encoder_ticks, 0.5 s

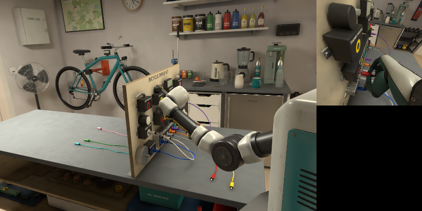R joints 53 -7 62 -32 -76 79, 716 -237 169, 45 18 -87, 38 -93 0, 1, tips 17 35 106, 19 57 108, 6 45 62, -10 43 56, -22 42 51. Torso joints 359. Base. Camera -76 390 560, 78 -56 -29, -60 -80 -5
2647,1972,2753,1685,1186,2944,1,17,35,106,19,57,108,6,45,62,-10,43,56,-22,42,51,359,0,0,2048

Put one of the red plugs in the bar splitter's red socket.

2670,1968,2705,1678,1206,2962,0,19,41,103,20,51,105,6,44,63,-10,43,56,-21,41,51,359,0,0,2048
